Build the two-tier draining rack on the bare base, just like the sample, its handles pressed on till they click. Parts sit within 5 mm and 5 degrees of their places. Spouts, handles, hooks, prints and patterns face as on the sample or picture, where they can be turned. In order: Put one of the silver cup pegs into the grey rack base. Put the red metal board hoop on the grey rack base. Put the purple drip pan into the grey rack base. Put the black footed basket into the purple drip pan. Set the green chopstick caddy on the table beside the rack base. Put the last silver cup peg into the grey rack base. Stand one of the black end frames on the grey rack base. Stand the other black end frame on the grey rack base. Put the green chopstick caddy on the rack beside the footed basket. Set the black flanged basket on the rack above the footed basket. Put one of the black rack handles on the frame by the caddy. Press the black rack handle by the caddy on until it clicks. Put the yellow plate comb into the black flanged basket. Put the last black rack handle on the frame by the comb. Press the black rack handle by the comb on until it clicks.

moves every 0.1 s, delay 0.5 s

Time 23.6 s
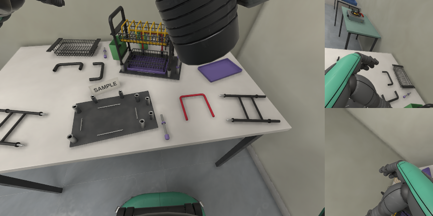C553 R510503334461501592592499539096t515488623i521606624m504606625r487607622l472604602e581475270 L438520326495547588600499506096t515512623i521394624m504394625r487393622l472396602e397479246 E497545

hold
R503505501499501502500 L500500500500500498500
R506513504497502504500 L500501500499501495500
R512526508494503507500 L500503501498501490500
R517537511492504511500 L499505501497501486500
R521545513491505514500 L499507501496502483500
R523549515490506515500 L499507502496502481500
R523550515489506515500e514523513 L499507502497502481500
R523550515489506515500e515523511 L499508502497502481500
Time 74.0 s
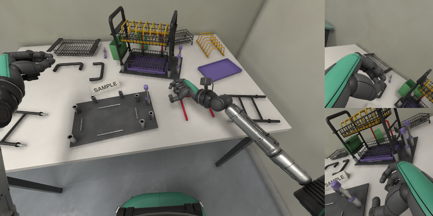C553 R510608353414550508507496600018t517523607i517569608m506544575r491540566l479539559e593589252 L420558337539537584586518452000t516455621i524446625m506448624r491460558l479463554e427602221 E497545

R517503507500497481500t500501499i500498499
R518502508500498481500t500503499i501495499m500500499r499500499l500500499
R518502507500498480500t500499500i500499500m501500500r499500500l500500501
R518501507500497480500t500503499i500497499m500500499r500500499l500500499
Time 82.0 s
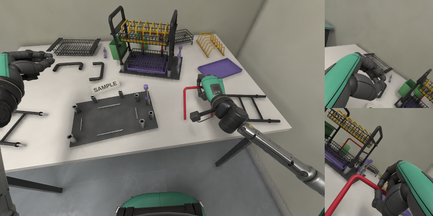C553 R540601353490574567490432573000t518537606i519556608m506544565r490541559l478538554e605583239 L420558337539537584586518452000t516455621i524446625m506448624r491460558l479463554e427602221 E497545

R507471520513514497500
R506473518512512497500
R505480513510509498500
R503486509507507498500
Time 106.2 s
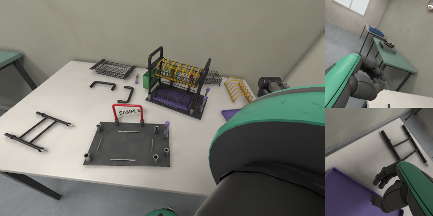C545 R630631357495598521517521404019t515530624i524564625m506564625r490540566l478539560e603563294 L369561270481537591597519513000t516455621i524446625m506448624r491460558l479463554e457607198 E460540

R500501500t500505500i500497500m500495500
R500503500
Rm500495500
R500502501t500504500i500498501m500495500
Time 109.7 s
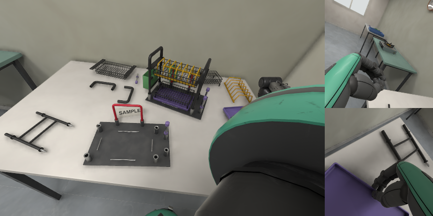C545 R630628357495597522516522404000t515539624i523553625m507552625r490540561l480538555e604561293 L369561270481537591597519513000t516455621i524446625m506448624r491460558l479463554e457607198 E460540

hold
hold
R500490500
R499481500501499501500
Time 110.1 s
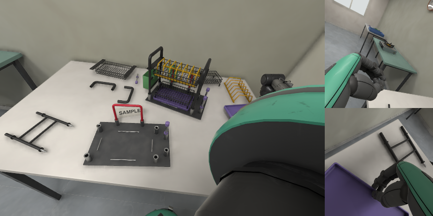C545 R630626357495597522516523404000t515539624i523553625m507552625r490540561l480538555e604561292 L369562270481537591597519513000t516455621i524446625m506448624r491460558l479463554e457607198 E460540

R495477498503496502500
R492480495506492504500
R489487494509489506500
R488493494510487507500
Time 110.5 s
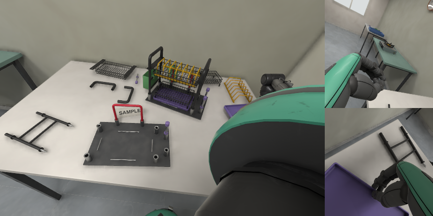C545 R630625357495597522516523404000t515539624i523553625m507552625r490540561l480538555e604561292 L369562270481537591597519513000t516455621i524446625m506448624r491460558l479463554e457607198 E460540

R486497493510485507500
R485499493511484507500e503510472
R485500494511484507500e502508473
R485500494511484507500
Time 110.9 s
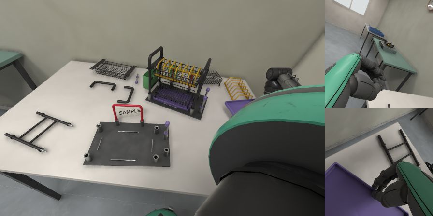C545 R627616357488595529524531408000t516539624i523553625m507552625r490540561l480538555e607562285 L369562270481537591597519513000t516455621i524446625m506448624r491460558l479463554e457607198 E460540

R483500493510484507500
R482501493509483506500
R482500494508482505500
R481499494508481505500
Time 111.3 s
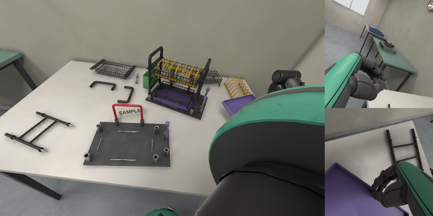C545 R621615354472588539539547421000t516539624i524553625m507552625r490540561l480538555e608566274 L369561270481537591597519513000t516455621i524446625m506448624r491460558l479463554e457607198 E460540

R480499493507481505500
R480499493506481504500
R480499493506481503500
R479498493506481503500
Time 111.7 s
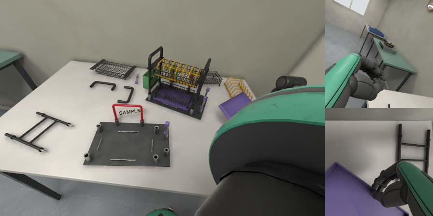C545 R613615352456580541552560439000t516539624i524553625m507552625r490540561l480538555e606570265 L369562270481537591597519513000t516455621i524446625m506448624r491460558l479463554e457607198 E460540

R479498492506481504500e500499488
R479498492505480503500e500499490
R478498492505480503500e499500491
R477498492504480503500
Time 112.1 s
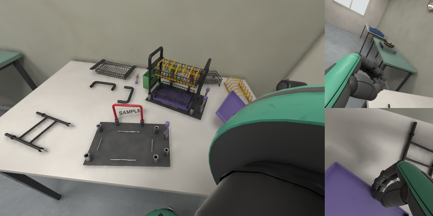C545 R606615350444574536561567457000t516539624i524553625m507552625r490540561l480538555e606572261 L369562270481537591597519513000t516455621i524446625m506448624r491460558l479463554e457607198 E460540

R478498491504481502500
R478498491504480502500
R477498491504480502500
R477498491504480502500
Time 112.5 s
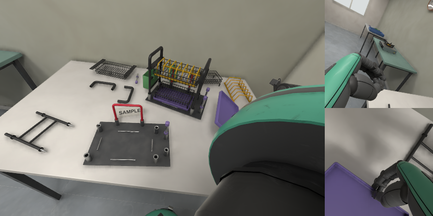C545 R596614346431569523567572484000t516539624i524553625m507552625r490540561l480538555e605572255 L369561270481537591597519513000t516455621i524446625m506448624r491460558l479463554e457607198 E460540

R477497490504480502500
R477497490503480502500
R477497489503480502500
R477497489503480502500
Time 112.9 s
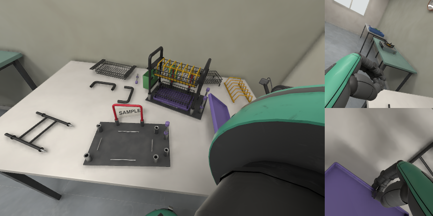C545 R586613342426567507567574507000t516539624i524553625m507552625r490540561l480538555e604572253 L369562270481537591597519513000t516455621i524446625m506448624r491460558l479463554e457607198 E460540

R477497489503480502500
R476497489503480502500
R476497488503480502500
R477497488503480502500
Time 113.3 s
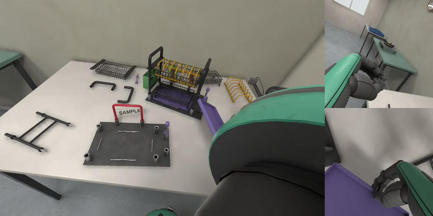C545 R578612338425565491562574526000t516539624i524553625m507552625r490540561l480538555e604572252 L369562270481537591597519513000t516455621i524446625m506448624r491460558l479463554e457607198 E460540

R477497488503480502500
R477497487503480502500
R477496487502480502500e504495506
R477496487502480502500
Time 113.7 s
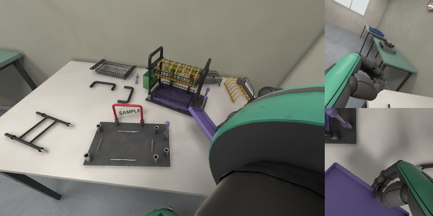C545 R567611333429565471548574548000t516539624i524553625m507552625r490540561l480538555e605572251 L369562270481537591597519513000t516455621i524446625m506448624r491460558l479463554e457607198 E460540

R477496487503480502500
R477497487503480502500
R477497488502480502500
R477497488502481502500
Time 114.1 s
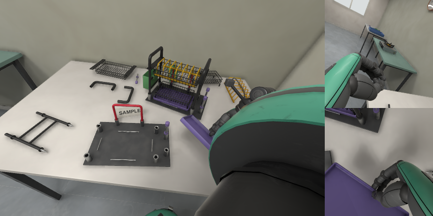C545 R559610328437565457533572561000t516539624i524553625m507552625r490540561l480538555e605572252 L369562270481537591597519513000t516455621i524446625m506448624r491460558l479463554e457607198 E460540

R477497489502481503500
R477497489502480503500
R478498489502480503500
R480498490502482502500
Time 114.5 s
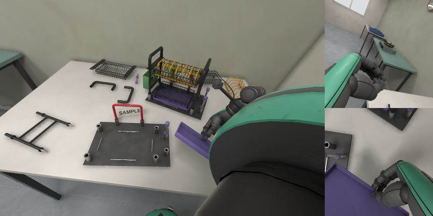C545 R549609322452565442510570571000t516539624i523553625m507552625r490540561l480538555e606570257 L369562270481537591597519513000t516455621i524446625m506448624r491460558l479463554e457607198 E460540

R487499494502488502500
hold
hold
hold
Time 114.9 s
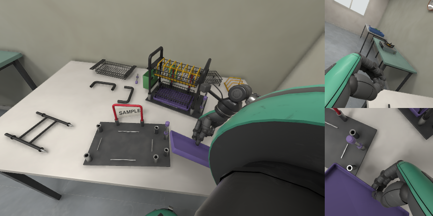C545 R540608317467566433487568573000t516539624i523553625m507552625r490540561l480538555e607569263 L369562270481537591597519513000t516455621i524446625m506448624r491460558l479463554e457607198 E460540

R491499496500493501500
R483498492501485502500
R478498490502480502500
R478499490502480503500
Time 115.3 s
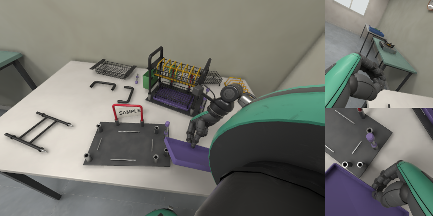C545 R537608316474567431478566572000t516539624i523553625m507552625r490540561l480538555e607569265 L369562270481537591597519513000t516455621i524446625m506448624r491460558l479463554e457607198 E460540

R479499491502480503500e499492529
R479499491502480503500
R480499491502480504500
R480499492501481504500
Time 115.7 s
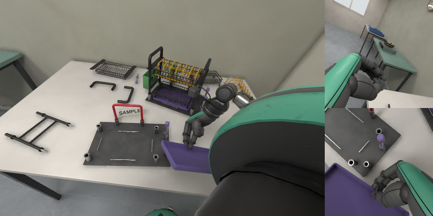C545 R531608313484568428465564568000t515539624i523553625m507552625r490540561l480538555e607569271 L369562270481537591597519513000t516455621i524446625m506448624r491460558l479463554e457607198 E460540

R480499491501481504500
R480499491502481504500
R481498491502480504500
R482498491501480504500
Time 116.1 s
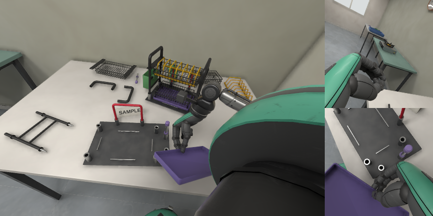C545 R524607310500570428447561559000t515539624i523553625m507552625r490540561l480538555e607566280 L369561270481537591597519513000t516455621i524446625m506448624r491460558l479463554e457607198 E460540

R482498490501481504500
R482498489501481504500
R484498490502481505500e483487526
R484498491502482505500e482515513
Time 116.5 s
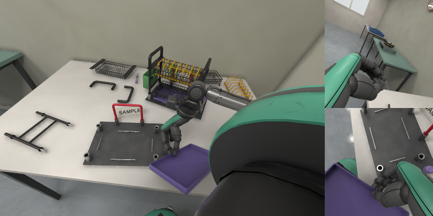C545 R515607306517572433427555541000t515539624i523553625m507552625r490540561l480538555e603560296 L369561270481537591597519513000t516455621i524446625m506448624r491460558l479463554e457607198 E460540

R483498489501481505500e478535506
R483498489501481505500
R484498489501481505500
R484498490502481504500
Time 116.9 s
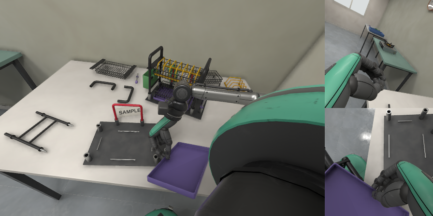C545 R509607303531575442416550520000t515539624i523553625m507552625r490540561l480538555e597551310 L369561270481537591597519513000t516455621i524446625m506448624r491460558l479463554e457607198 E460540

R485498490502480504500
R486498490501480505500
R487499490501481505500
R487499490501481505500
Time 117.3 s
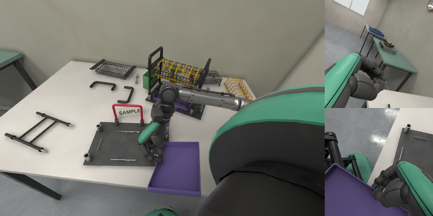C545 R502607299540579453410544497000t515539624i523553625m507552625r490540561l480538555e588565312 L369562270481537591597519513000t516455621i524446625m506448624r491460558l479463554e457607198 E460540

R488500491501481505500
R488500493501480505500
R489501495501480505500
R489501497502481505500
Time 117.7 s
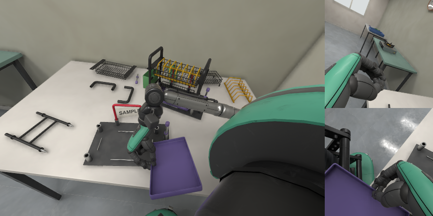C545 R496606295546582467412538473000t515539624i523553625m507552625r490540561l480538555e577574314 L369562270481537591597519513000t516455621i524446625m506448624r491460558l479463554e457607198 E460540

R489503499502481505500
R489503501501481505500e482501506
R490504503501481505500e484499507
R490504505501481506500e486499506
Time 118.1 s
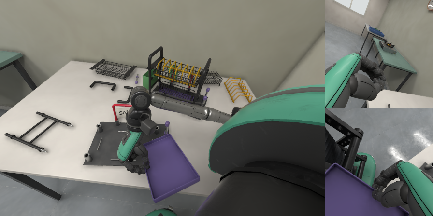C545 R491607293547586481420532449000t515539624i523553625m507552625r490540561l480538555e568578315 L369562270481537591597519513000t516455621i524446625m506448624r491460558l479463554e457607198 E460540

R490506506501481506500e487494508
R491506507501481506500e489492509
R491507509501481506500e490494507
R491508510501481507500
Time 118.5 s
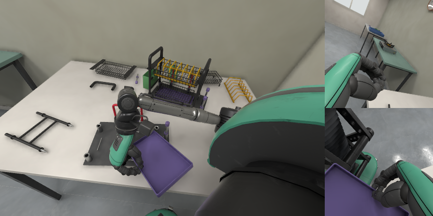C545 R487608293543590496434528430000t515539624i523553625m507552625r490540561l480538555e561579318 L369562270481537591597519513000t516455621i524446625m506448624r491460558l479463554e457607198 E460540

R490508511501481508500
R490509511502481508500
R490509512502482508500
R490510514501482509500
